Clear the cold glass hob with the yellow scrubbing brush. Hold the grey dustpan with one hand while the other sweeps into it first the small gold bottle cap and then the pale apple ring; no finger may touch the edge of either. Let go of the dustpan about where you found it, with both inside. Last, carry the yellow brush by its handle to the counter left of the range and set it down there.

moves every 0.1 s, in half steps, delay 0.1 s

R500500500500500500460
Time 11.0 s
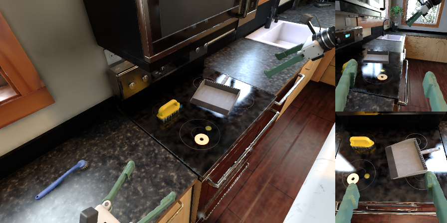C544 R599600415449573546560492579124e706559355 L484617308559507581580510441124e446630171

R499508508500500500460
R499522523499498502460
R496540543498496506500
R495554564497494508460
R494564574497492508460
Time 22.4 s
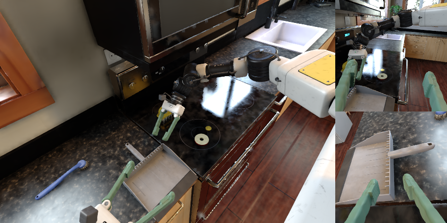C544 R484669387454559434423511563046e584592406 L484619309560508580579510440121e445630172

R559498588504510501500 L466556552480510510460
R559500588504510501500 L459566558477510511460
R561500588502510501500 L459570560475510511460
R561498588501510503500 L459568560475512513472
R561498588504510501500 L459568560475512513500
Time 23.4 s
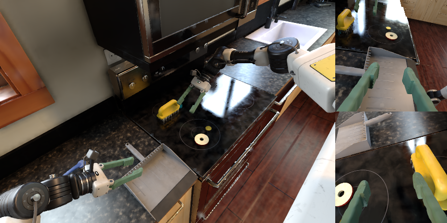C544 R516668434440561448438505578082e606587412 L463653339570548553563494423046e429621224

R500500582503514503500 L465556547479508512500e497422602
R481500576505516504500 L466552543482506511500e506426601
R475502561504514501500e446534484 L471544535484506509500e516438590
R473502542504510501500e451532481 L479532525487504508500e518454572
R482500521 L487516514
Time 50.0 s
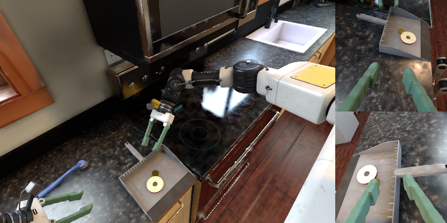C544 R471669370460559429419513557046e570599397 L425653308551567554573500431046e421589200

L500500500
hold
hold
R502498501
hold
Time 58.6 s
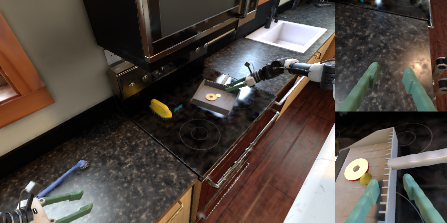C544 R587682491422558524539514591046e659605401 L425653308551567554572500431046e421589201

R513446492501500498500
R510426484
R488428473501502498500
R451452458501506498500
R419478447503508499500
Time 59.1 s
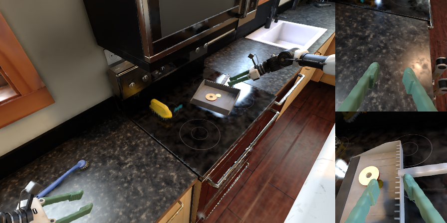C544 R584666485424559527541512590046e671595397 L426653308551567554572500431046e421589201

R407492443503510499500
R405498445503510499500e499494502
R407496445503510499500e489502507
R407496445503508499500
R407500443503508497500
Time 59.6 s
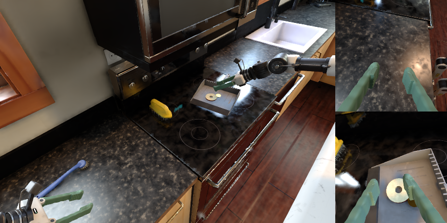C544 R559665470428560535550509586046e671595397 L425653308551567554572500431046e421589201

R405498445503510497500
R405496445503510499500
R407498445503510499524
R407498445503510497500
R407498445501508496500
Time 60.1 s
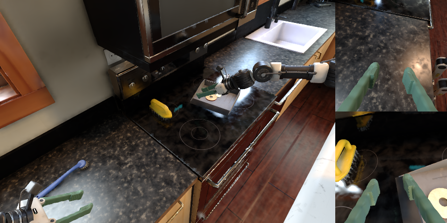C544 R533664455433561543558505581048e658605401 L426653308551567554572500431046e421589201

R407498445501508496500
R407498445503510497500e411534519
R405500445503510497500
R407498445503510497500
R407498445503510497500
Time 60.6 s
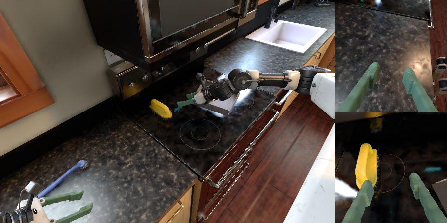C544 R508664440439561550565502576070e633615405 L425653308551567554572500431046e421589201

R419498452503508499500
R439498462501506498500
R465498480501504498500
R486498491
R499502497
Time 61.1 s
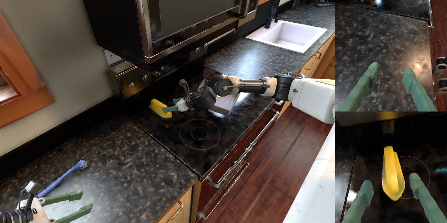C544 R494663432443562554568500573070e616619404 L425653308551567554572500431046e421589201

hold
hold
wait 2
R501502503
hold
hold
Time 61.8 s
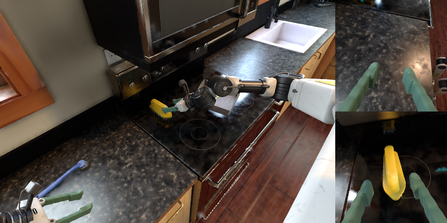C544 R494664432443562554568500573070e616619404 L425653308551567554572500431046e421589201

hold
R491504508
R479510518500502500500
R466518533
R455524540
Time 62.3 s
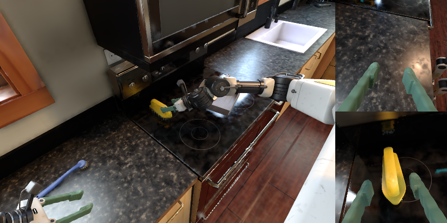C544 R491665435443562554569500572070e614620404 L426653308551567554572500431046e421589201

R457528540
R463526534
R472524526
R481518519
R490510509
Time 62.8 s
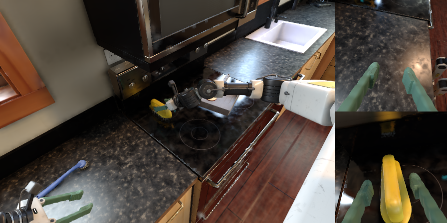C544 R481673444443562554569500572070e604620403 L425653308551567554572500431046e421589201

hold
R500500500
R501500498500500500460
R501500498500500500460
R500500500500500500460
R500500500500500500460
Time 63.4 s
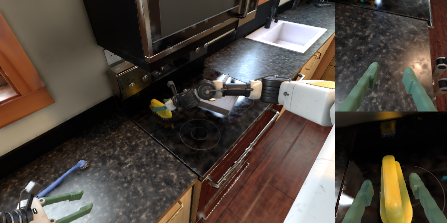C544 R481673444443562554569500572060e604620403 L425653308551567554572500431046e421589201

R500500500500500500460
R500500500500500500460
hold
hold
hold
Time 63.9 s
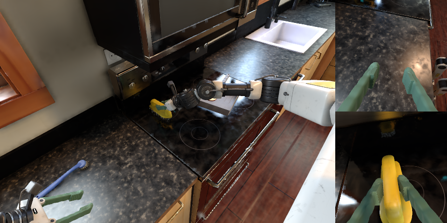C544 R481673445443562554569500572025e604620403 L425653308551567554572500431046e421589201

hold
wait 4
R511488487
R519478468500498500500
R510474440500490500500
R492480411500482500500
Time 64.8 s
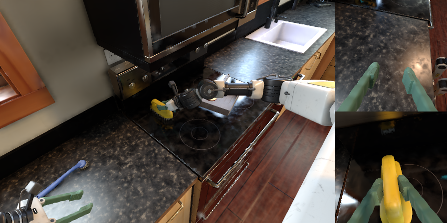C544 R483670440442562553568500573025e607620403 L425653308551567554572500431046e421589201

R477488399500478500500
R466496394500476500500
R462498394500474500500
R464496393500472500500
R464496393500472500500
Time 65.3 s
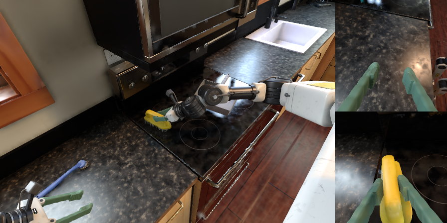C544 R477668415433562542553499585025e606622402 L425653308551567554572500431046e421589201

R464496393499474502500
R463496392497474501500
R464496395500474500500
R464496393500474500500e460500488
R464496393500472500500
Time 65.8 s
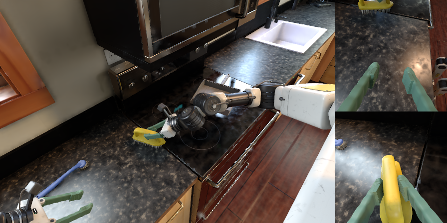C544 R467667386425561524530500595025e598625399 L425653308551567554572500431046e421589201

R466496394500472500500
R466498394498474499500
R464498393498474499500
R466498395500474500500
R473510411500478500500
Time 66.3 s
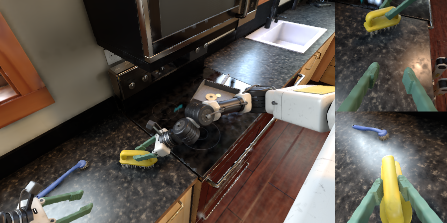C544 R457667354421562503503500600025e582626393 L425653308551567554572500431046e421589201

R479526432500482500500
R488536462
R496534488499496502540
R503522499499498502540
R502506501499500502540
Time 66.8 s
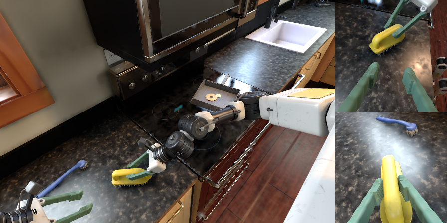C544 R453674342421562494493500600025e580629389 L425653308551567554572500431046e421589201

R500500500500500500540
R500500500500500500534
hold
hold
hold
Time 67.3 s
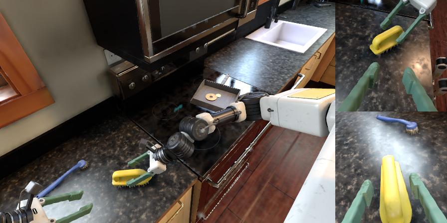C544 R453674342421561494492500600070e580630389 L425653308551567554572500431046e421589201

hold
hold
R500498500
R502488501
R506472500
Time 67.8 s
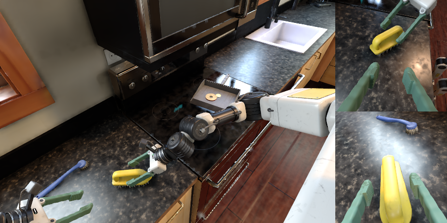C544 R453674342421561494492500600070e580630389 L425653308551567554572500431046e421589201

R515452501
R525436502
R535434503
R541442503
R537458502
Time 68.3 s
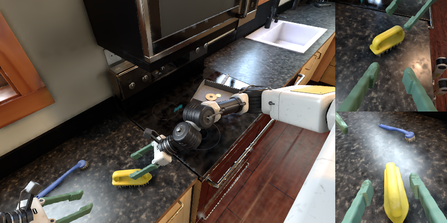C544 R461658342421561494493500600070e582623394 L425653308551567554572500431046e421589201

R527472503
R513486500
hold
hold
hold
hold
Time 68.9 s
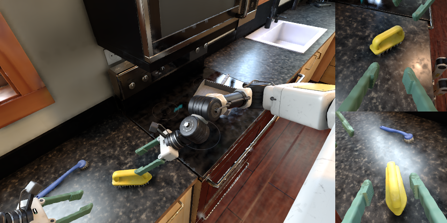C544 R464654343421561494493500600070e583620396 L425653308551567554572500431046e421589201

hold
hold
R498500499
hold
hold
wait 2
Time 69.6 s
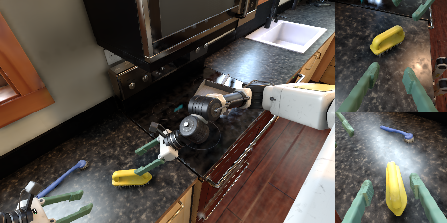C544 R464654343421561494492500600070e583620396 L425653308551567554572500431046e421589201

hold
hold
hold
hold
hold
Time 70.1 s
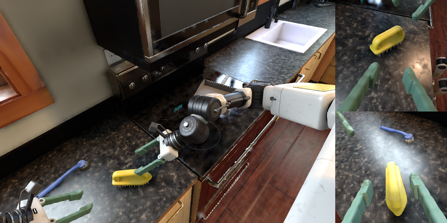C544 R464654343421561494492500600070e583620396 L425653308551567554572500431046e421589201

done
